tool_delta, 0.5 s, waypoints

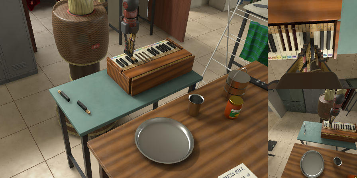R 5 798 1317, -1 100 -1, -82 -1 -57, 11. Base. Camera 975, 3 64 77, 100 -4 0

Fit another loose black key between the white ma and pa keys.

R513379503501500499489 B500500500
